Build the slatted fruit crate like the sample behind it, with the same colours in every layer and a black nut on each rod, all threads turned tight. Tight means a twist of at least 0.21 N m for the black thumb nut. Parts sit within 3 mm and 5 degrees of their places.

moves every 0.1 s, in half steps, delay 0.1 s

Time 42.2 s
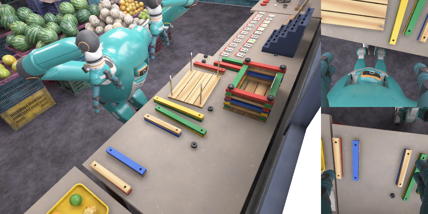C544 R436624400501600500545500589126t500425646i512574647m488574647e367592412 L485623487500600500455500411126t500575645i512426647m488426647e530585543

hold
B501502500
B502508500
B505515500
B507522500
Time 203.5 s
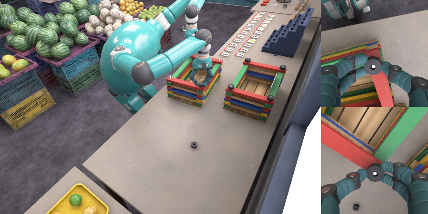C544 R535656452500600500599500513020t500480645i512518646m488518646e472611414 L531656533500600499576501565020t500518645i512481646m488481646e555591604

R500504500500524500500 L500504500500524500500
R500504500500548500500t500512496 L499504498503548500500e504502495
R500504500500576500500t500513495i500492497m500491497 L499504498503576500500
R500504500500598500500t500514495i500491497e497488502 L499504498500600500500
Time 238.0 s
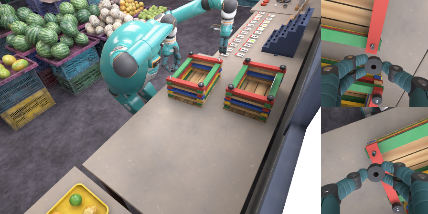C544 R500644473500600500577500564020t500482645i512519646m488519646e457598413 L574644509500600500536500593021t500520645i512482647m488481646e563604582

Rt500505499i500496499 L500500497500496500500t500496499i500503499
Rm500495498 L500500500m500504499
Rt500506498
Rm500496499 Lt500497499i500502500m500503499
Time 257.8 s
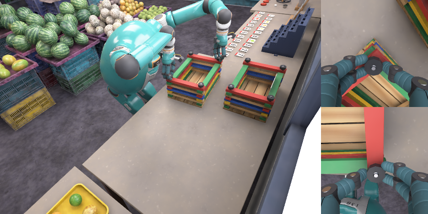C544 R497658476500600500443500418021t500481645i512519646m488519646e458600412 L569657510500600500514500401021t500520645i512481646m488482646e565610584

R499500498500600500500 L497500500501614502500i500507498
R499500498500600500500e492484506 L497500500501612502500
R498500501500600500500 L498500501500612500500
R498500501499600498500 L498500501500612500500
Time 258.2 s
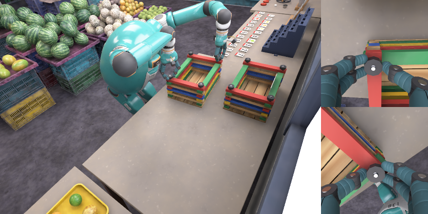C544 R497658475500600500402500479022t500480645i512519646m488519646e456597413 L569657510500600501435500424021t500519645i512481646m488482646e566613583

R499500498500602500500 L498500501500612500500e501506502
R499500498500602500500t500509497m500493498 L498500501500614500500
R498500501500600500500i500495498e493484508 L498500501500614500500
R498500501500600500500 L500500500501612502500
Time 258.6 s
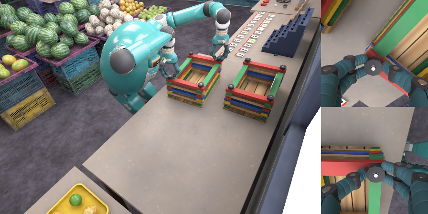C544 R497658475500600500415500553022t500480645i512519646m488519646e455594414 L569657510501600500400501499021t500519645i512481646m488482646e566615583

R498500501500600500500t500510497m500493498 L500500500501612502500
R498500501500600500500t500510496e493484508 L500500500500614500500
R498500501500600500500 L500500500500614500500
R500500500500592500500 L500500500500604500500
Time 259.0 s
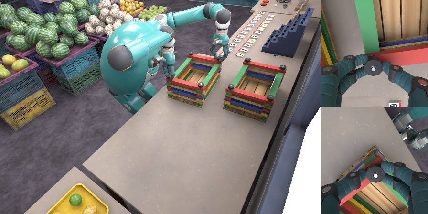C544 R497658475500600500474500597021t500480645i512518646m488519646e453591415 L569657511500600500434500575021t500520645i512481646m488482646e567618583

R501498502500558500500t500511496i500495498m500492497 L500500500501566502500
R501498502t500510497i500495499m500493498
R501500502500504500500t500512496i500494498m500491497
Ri500493498
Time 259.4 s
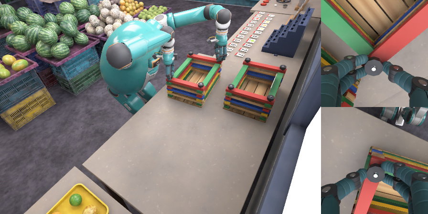C544 R497658475500600500519500598021t500480645i512519646m488519646e453590416 L569657511500600500478500598021t500520645i512482646m488482646e567619583

hold
Rt500509497i500495499m500494498 Lt500494498i500505498m500504499
R501498502500496500500t500503499i500499499m500498499 L499500498500498500500t500498500i500502500m500501500
R501498502500492500500t500499500i500501500m500501500 L499500498500494500500t500501500i500499500m500499500e500492503
R501500502500490500500t500498500i500502500m500502500 L500500500500490500500t500502500i500498500m500498500
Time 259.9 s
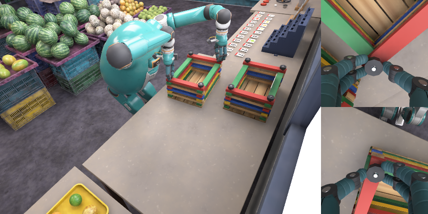C544 R497658475500600500519500598022t500480645i512519646m488519646e453590416 L569657511500600500477500597022t500521645i512482646m488482646e567619583

R500500500502484499500t500497500i500503500m500504500 L500500500500486500500t500503500i500496500m500496500
R502500499502466499500i500504500 L500500500499466498500t500503500i500496500m500496500
R502500499500444500500t500498500i500502500e503502500 L500500500499444498500
R501500502500418500500i500502500m500502500 L500500500500424500500i500498500m500497500
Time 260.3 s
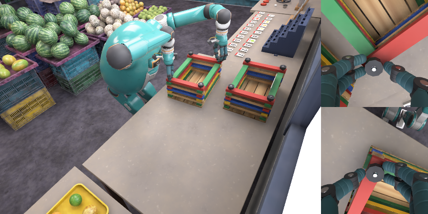C544 R497658475500600501504499600028t500476646i512521646m488522646e453591415 L569657510500600500463500593028t500524646i512478646m488479646e567618583

R501500502500400500500t500499500 L500500500500412500500i500498500
R501500502500394500500t500499500i500502501e509512495 L499500498500408500500t500501500
R501500502500392500500 L500500500500406500500
R500500503500390500500m500501500 L500500500500406500500
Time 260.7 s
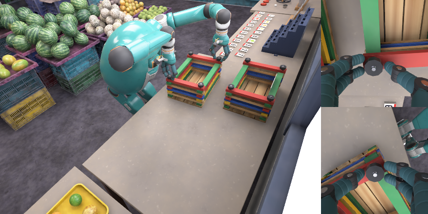C544 R497658476500600500439500579031t500475646i512523646m488524646e454593415 L569657510500600500416500554032t500525646i512476647m488476646e567617583

R498500501500390500500e508512497 L500500500500406500500e497488502
R500500500500392500500 L499500498499406498500
R501500502500392500500 L499498498499406498500
R500502503500392500500e508512497 L500500500500406500500
